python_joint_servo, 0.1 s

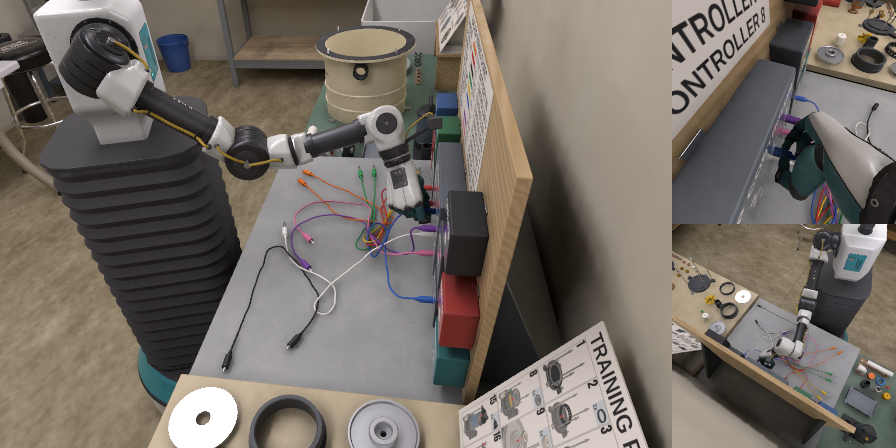R joints 44 2 59 -28 -86 118, 637 -344 926, 52 7 -85, -30 -92 -26, 2, tips 15 34 106, 18 56 109, 6 45 63, -10 43 55, -22 42 51. Torso joints 379. Base. Camera 341 -1115 1583, 9 76 -64, 99 -16 -5
arm.servo_j([0.773, 0.038, 1.021, -0.491, -1.506, 2.054])
arm.gripper.move(0.002)
arm.move_thumb(0.015, 0.034, 0.106)
arm.move_index(0.018, 0.056, 0.109)
arm.move_middle(0.006, 0.045, 0.063)
arm.move_ring(-0.010, 0.043, 0.055)
arm.move_little(-0.022, 0.042, 0.051)
torso.move(0.379)
base.move(0.000, 0.000, 0.000)

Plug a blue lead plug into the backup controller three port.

arm.servo_j([0.782, 0.039, 1.007, -0.488, -1.489, 2.054])
arm.gripper.move(0.000)
arm.move_thumb(0.020, 0.049, 0.097)
arm.move_index(0.023, 0.037, 0.096)
